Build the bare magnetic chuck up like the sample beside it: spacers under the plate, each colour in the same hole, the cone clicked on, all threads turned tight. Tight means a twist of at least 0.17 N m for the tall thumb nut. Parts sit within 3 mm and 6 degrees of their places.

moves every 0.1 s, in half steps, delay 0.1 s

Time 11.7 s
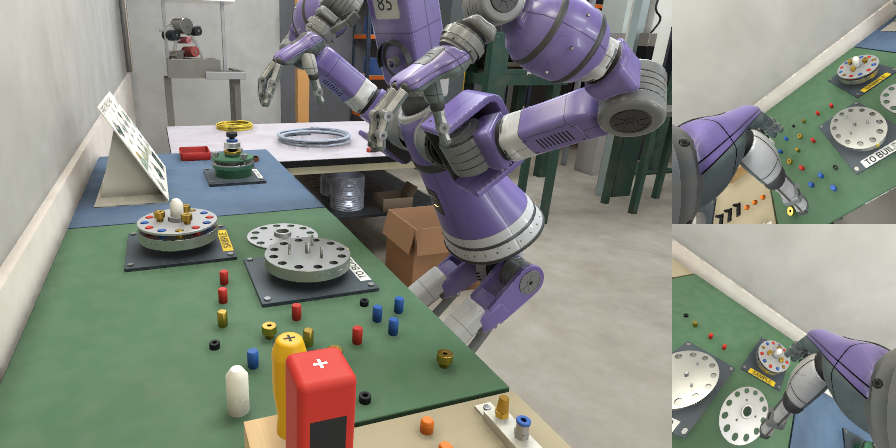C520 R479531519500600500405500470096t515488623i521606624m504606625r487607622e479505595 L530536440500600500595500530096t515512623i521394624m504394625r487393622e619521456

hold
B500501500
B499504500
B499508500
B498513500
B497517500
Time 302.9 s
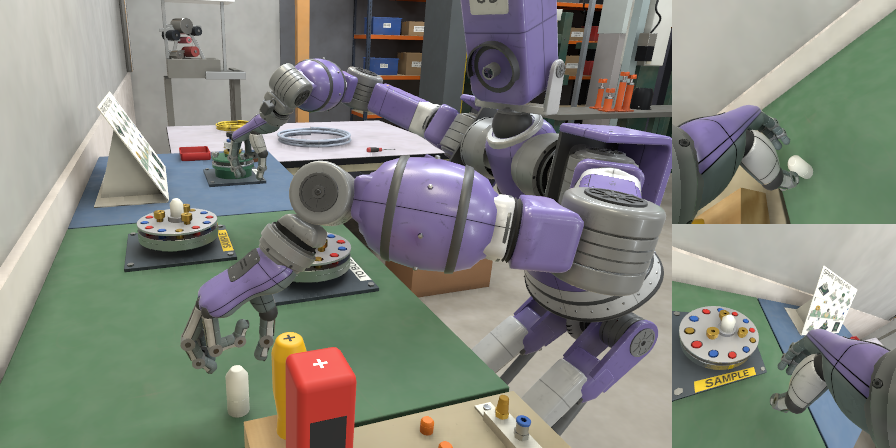C520 R453573529500600500412500548038t515520624i524574626m506574625r490540566e517530580 L473590379500600500596500530044t515483624i524424626m506424625r490460566e570548371

L502534500t500495500i500507499m500505500
L500528500t500495500i500507499m500505500
L500518500t500496500i500507500m500505500
L500512500t500496500i500505500m500505500
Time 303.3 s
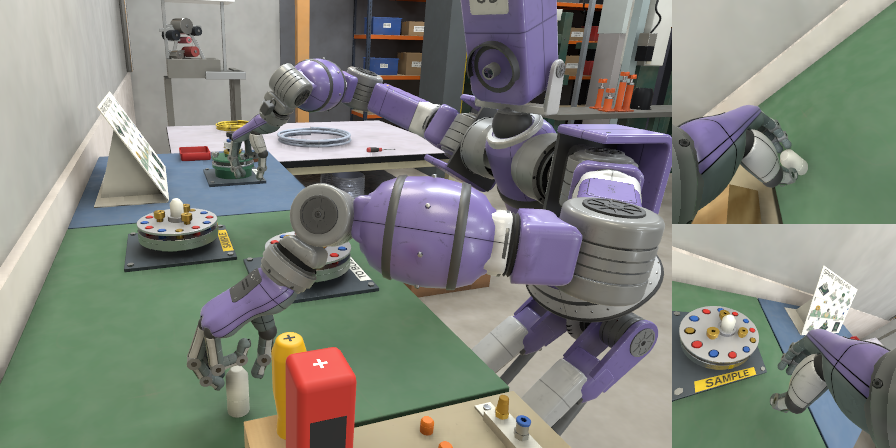C520 R453573529500600500412500548038t515520624i524574626m506574625r490540566e517530580 L473597379500600500596500530029t515476625i524433625m506431625r490460566e570551371

Lt500495500i500505500m500505500
Lt500495500i500501500m500505500
Lt500500499m500505500
Lm500503500
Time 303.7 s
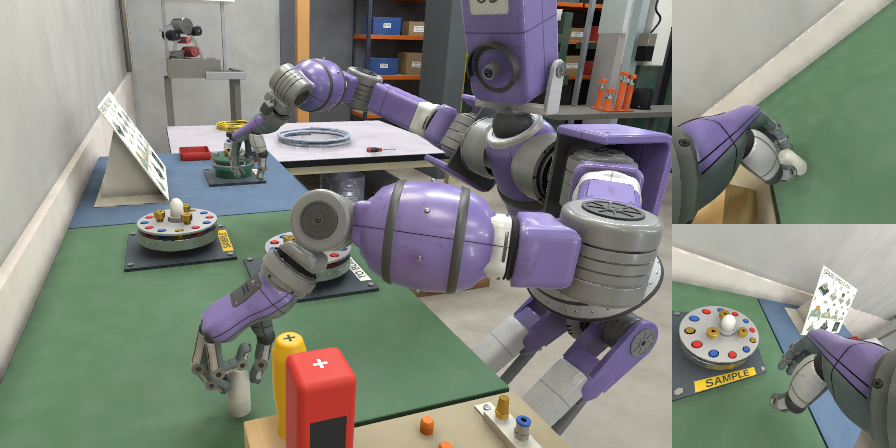C520 R453573529500600500412500548038t515520624i524574626m506574625r490540566e517530580 L473598379500600500596500530022t515474625i524436626m506436626r490460566e570551371

Lt501490497i499506498m500503498r500500499
Lt501482496i498509497m500505497r500500497
Lt501483497i499507498
Lt501483496i499508497m499506497r500500497
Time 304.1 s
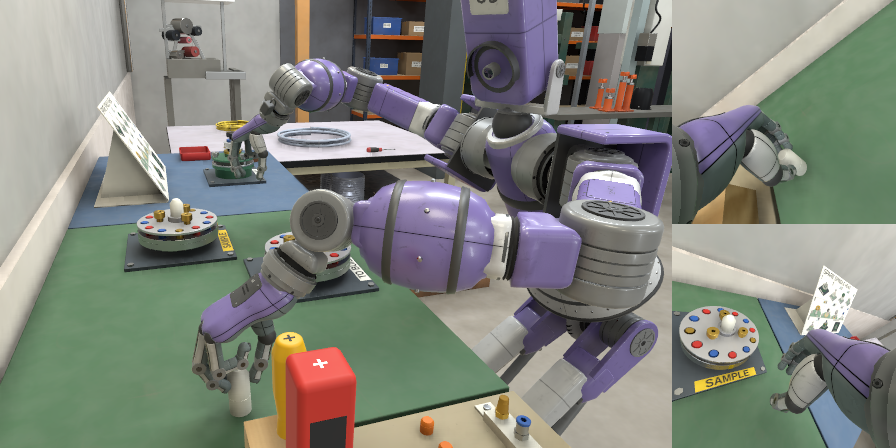C520 R453573529500600500412500548038t515520624i524574626m506574625r490540566e517530580 L473598379500600500596500530020t515472624i524437625m507437625r490460564e570551371

L500498500i499509497m499507497r500500497
L500494500
L500484500t502483495r500500497
L501476508i498510497r500499497
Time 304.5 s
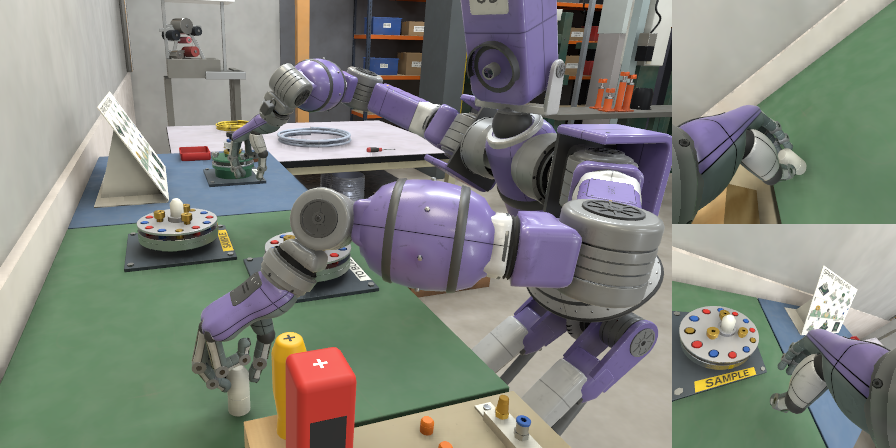C520 R453573529500600500412500548038t515520624i524574626m506574625r490540566e517530580 L473597379500600500596500530019t514472624i525437625m506437625r490460561e570551371

L508472545m500508497e498480502
L514472584t503482495r500499497e491478505
L517472603t503481494i498511497e485484508
L519474607t503479493i497512496m500509496r500499498e476486513
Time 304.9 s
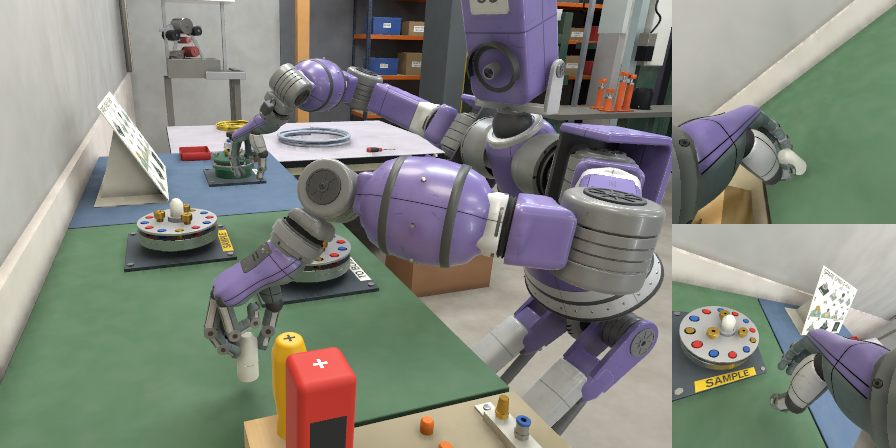C520 R453573528500600500412500548038t515520624i524574626m506574625r490540566e517530580 L474592388499600500596500530019t515472624i524437625m506438625r490459558e570548371

L517474605500498498500t503478493e469482518
L517472607r500499499e465478522
L517474605i498513496e458476527
L519474607
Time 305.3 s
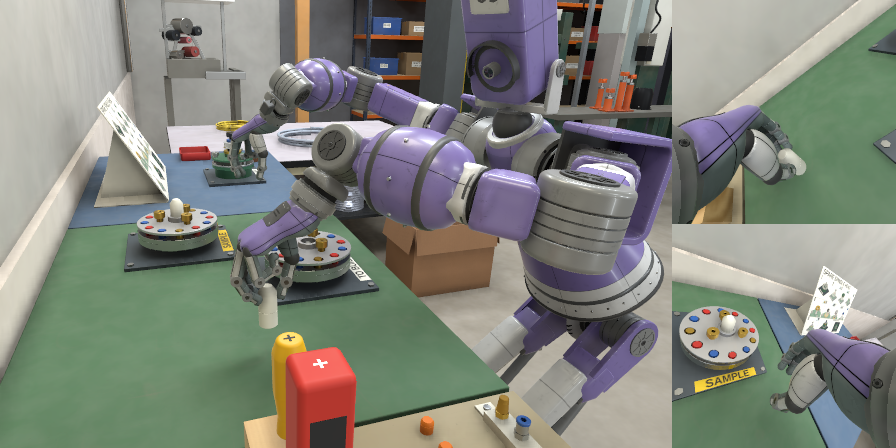C520 R453573528500600500412500548038t515520624i524574626m506574625r490540566e517530580 L479585413500600500595500531019t515471624i524437625m506438625r490457556e564544374

L517474605
L517474607
L517474607e449472550
L517472605e451466556
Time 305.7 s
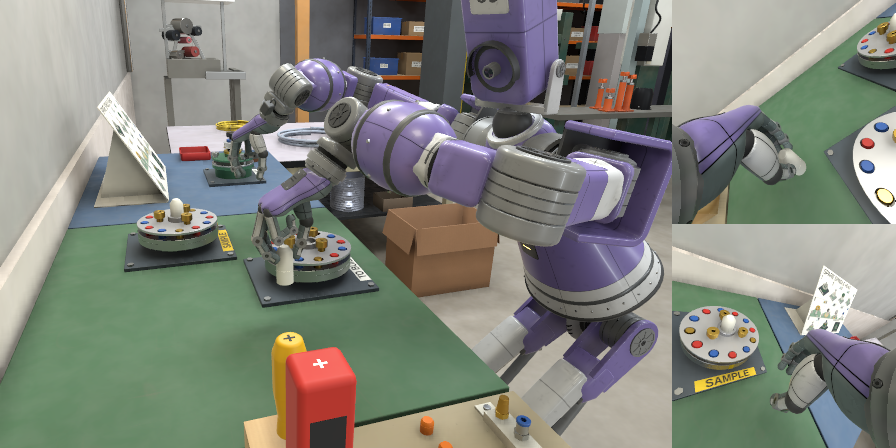C520 R453573529500600500412500548038t515520624i524574626m506574625r490540566e517530580 L482580436500600500595500531019t515471624i524437626m507438625r490457555e554540382

L517472605
L517474603
L517474605
L517478603500502500500e460472576
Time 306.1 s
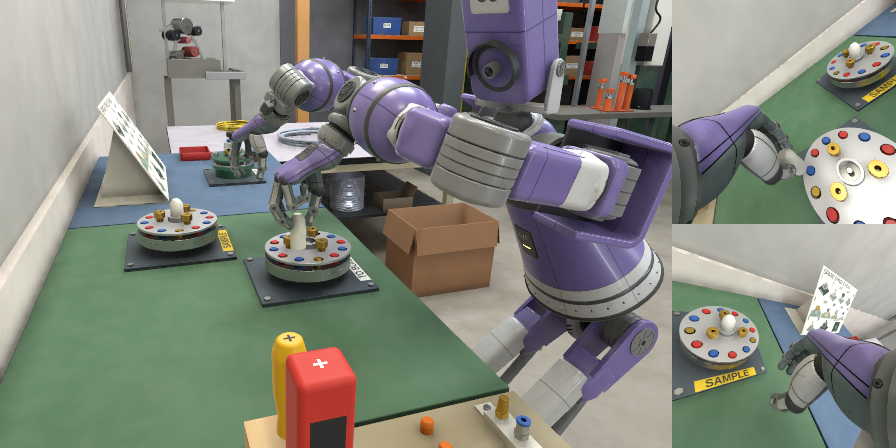C520 R453573528500600500412500548038t515520624i524574626m506574625r490540566e517530580 L486574459500600500595500530019t515471624i524437626m507438625r490457555e543534396

L514506582
L511532556
L504530529
hold
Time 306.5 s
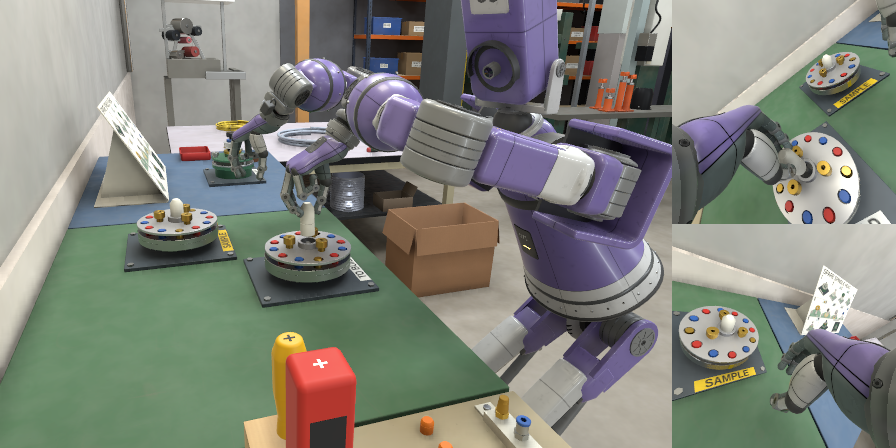C520 R453573529500600500412500548038t515520624i524574626m506574625r490540566e517530580 L489576475500600500595500530019t515471624i524437626m507438625r490457555e536531409

hold
hold
hold
L502504498504500502500
L504506497507500505500
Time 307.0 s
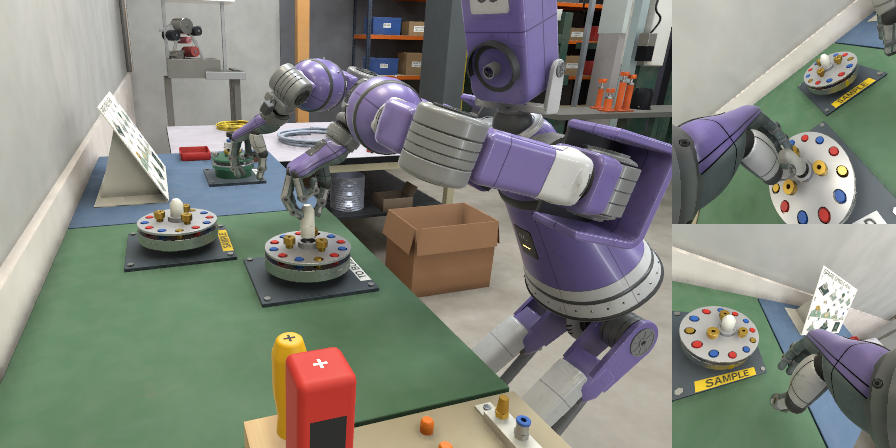C520 R453573529500600500412500548038t515520624i524574626m506574625r490540566e517530580 L489577475500600500595500530019t515471624i524437626m507438625r490457555e535532410

L502506496508500503500
L500508498
L500510500500500500500
L500510500
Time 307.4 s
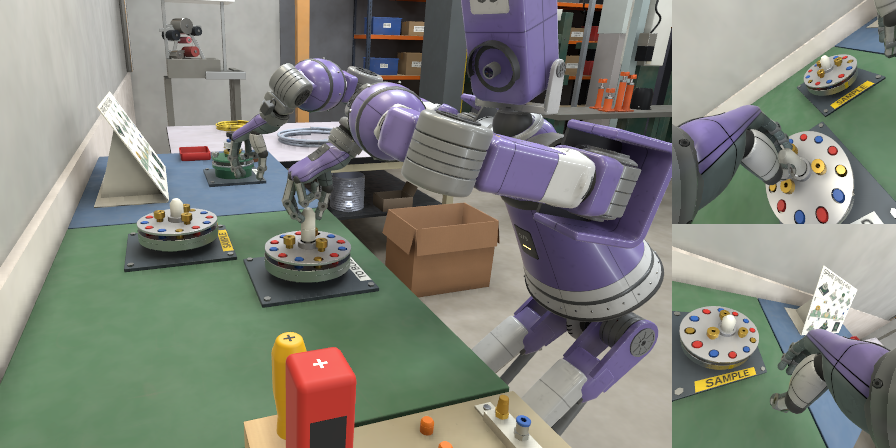C520 R453573528500600500412500548038t515520624i524574626m506574625r490540566e517530580 L489578475498600504595501530019t515471624i524437626m507438625r490457555e536534407

L500512500
L500514500
L500510502
hold
